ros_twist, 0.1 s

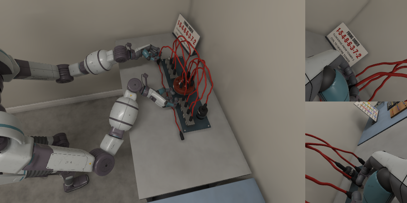R 893 -171 910, 95 -8 -30, -13 -98 -14, 8, tips 24 38 133, 26 78 135, 9 54 93. L 939 106 959, 61 -76 -24, -75 -65 12, 0, tips 23 -46 133, 27 -71 136, 9 -56 78. Base. Camera 491 -655 1835, 24 47 -85, 89 -46 0

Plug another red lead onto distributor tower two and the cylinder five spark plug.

right_twist: {linear: {x: -0.039, y: -0.013, z: 0.010}, angular: {x: -0.04, y: -0.12, z: 1.07}}
right_gripper: {position: 0.008}
right_thumb: {thumb_x: 0.000, thumb_y: 0.000, thumb_z: 0.000}
right_index: {index_x: 0.000, index_y: 0.000, index_z: 0.000}
right_middle: {middle_x: 0.000, middle_y: 0.000, middle_z: 0.000}
left_twist: {linear: {x: 0.005, y: -0.199, z: 0.012}, angular: {x: 0.00, y: 0.01, z: 0.60}}
left_gripper: {position: 0.000}
left_thumb: {thumb_x: 0.000, thumb_y: 0.000, thumb_z: 0.000}
left_index: {index_x: 0.000, index_y: 0.000, index_z: 0.000}
left_middle: {middle_x: 0.000, middle_y: 0.000, middle_z: 0.000}
cmd_vel: {linear: {x: 0.000, y: 0.000}, angular: {z: 0.00}}
